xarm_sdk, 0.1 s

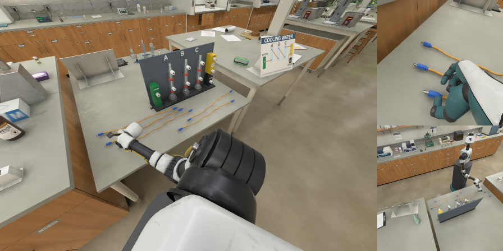R 589 -279 32, 22 38 -90, 87 -50 0, 15, tips 17 26 107, 17 68 108, 6 44 74, -10 41 65, -21 39 59. Base. Head -64 49. Camera 37 -74 709, 27 -59 -76, -90 -44 2
arm.set_servo_cartesian([588.9, -278.8, 31.5, 179.9, -25.8, 60.1])
arm.set_gripper_position(132)
arm.move_thumb(16.9, 25.7, 106.8)
arm.move_index(17.2, 67.6, 107.6)
arm.move_middle(6.4, 43.7, 73.6)
arm.move_ring(-10.0, 40.7, 65.3)
arm.move_little(-21.3, 38.8, 58.8)
base.move(0.0, 0.0, 0.0)
head.move(-64.0, 48.6)

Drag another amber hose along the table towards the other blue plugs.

arm.set_servo_cartesian([586.9, -284.2, 42.4, 180.0, -25.8, 61.9])
arm.move_thumb(17.2, 25.2, 106.7)
arm.move_index(17.3, 68.0, 107.3)
arm.move_middle(6.4, 43.7, 73.8)
arm.move_ring(-10.0, 40.8, 66.1)
arm.move_little(-20.9, 38.9, 59.0)
